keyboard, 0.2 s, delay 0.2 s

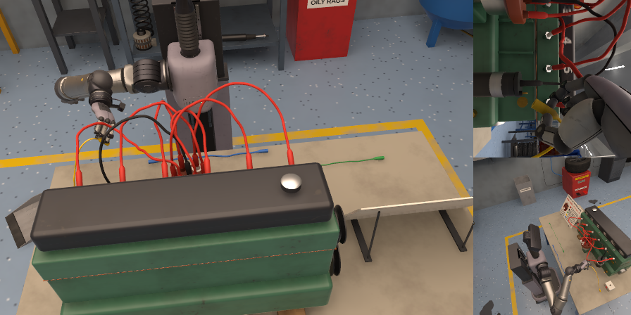R -413 819 853, -28 64 -72, 63 -44 -64, 2, tips 15 28 90, 18 47 92, 5 38 53, -8 36 47. Base. Camera 1102, -3 72 69, 100 4 0

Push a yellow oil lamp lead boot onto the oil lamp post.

> a9 r8 w4 k5 q2 j6 x2
